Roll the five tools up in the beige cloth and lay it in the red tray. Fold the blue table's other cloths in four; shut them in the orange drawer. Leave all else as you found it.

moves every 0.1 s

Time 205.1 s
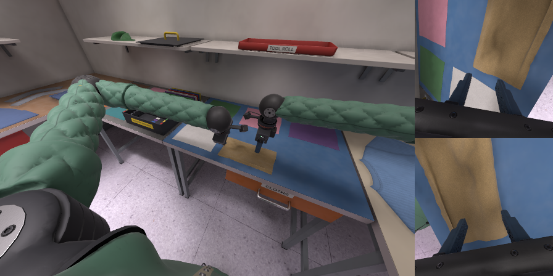C541 R561614369503600507544492590067e662545293 L524607378525581552465558427048e388551378

R497503517492500504500 L506490507e505494502
R497506512495500503500e490509512 L506490507
R498508505 L504492505499500501500
R500505501 L503493503
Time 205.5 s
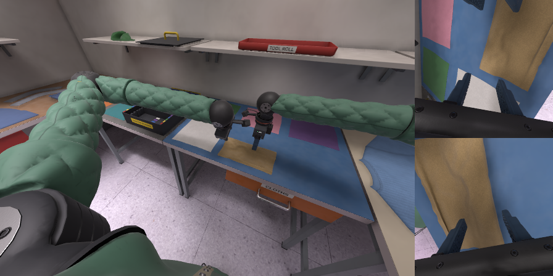C541 R560617374500600500544500590067e659547297 L525604380525582551464557426048e390547379

R501505498 L502497500500500500500
R501500499500500500500 L501498499501500500503
hold
L500499499500500500500
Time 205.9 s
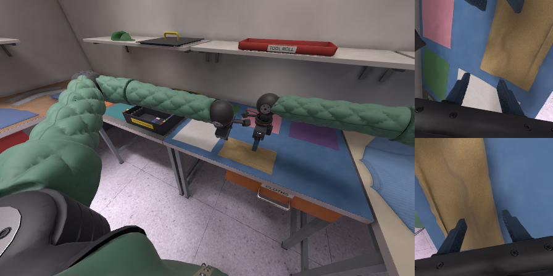C541 R560618374500600500543500590067e659548297 L526604381525582552464557426051e390547379

R500499499
hold
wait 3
R500502499
R500505499
